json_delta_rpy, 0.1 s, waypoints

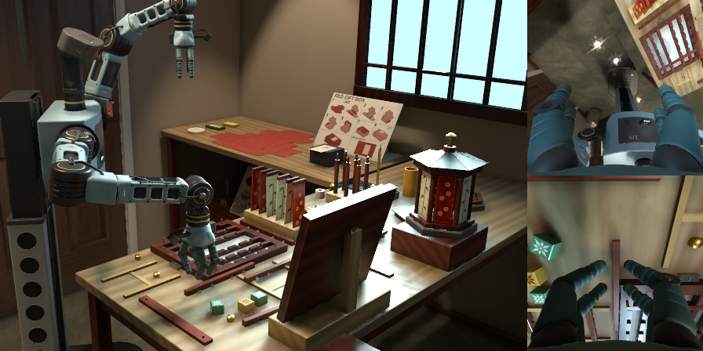R 393 -464 61, 0 0 -100, -57 83 0, 22, tips 19 -19 131, 19 19 131, -19 19 131, -19 -19 131. L 396 113 504, 0 0 -100, 0 -100 0, 112, tips 19 66 131, 19 -66 131, -19 -66 131, -19 66 131. Base. Camera 303 -1849 765, 17 94 -30, 98 -18 2

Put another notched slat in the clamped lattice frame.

{"right": {"position": {"x": -2.0, "y": 0.6, "z": -36.2}, "thumb": {"thumb_x": 0.0, "thumb_y": -0.3, "thumb_z": -0.3}, "index": {"index_x": 0.0, "index_y": 0.0, "index_z": -0.1}, "middle": {"middle_x": 0.0, "middle_y": 0.4, "middle_z": 0.1}, "ring": {"ring_x": 0.0, "ring_y": -0.4, "ring_z": -0.1}}, "left": {"position": {"x": -0.4, "y": 0.0, "z": 0.2}, "rotation": {"roll": -0.1, "pitch": -0.1, "yaw": 0.0}}, "base": {"forward": -0.4, "left": -0.4, "turn_left": 0.0}}
